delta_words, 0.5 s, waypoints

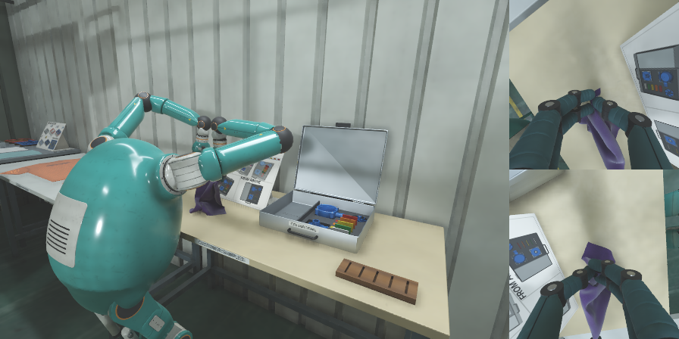R -146 332 1142, -1 100 10, -77 5 -64, 0, tips 0 -6 146, 12 0 145, -12 7 147. L -274 336 1312, -15 98 10, 91 10 41, 0, tips 0 6 143, 12 -7 145, -12 -7 145. Base. Camera 511, 0 25 97, 100 -1 0

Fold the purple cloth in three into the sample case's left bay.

R left 10 up 104 away 5 tipaway 4 cw 1t500510495i500496498m500492497 L left 15 up 110 away 8 tipaway 5 ccw 5 tipleft 8 open 1t500498499i500503499m500503499 B500500500
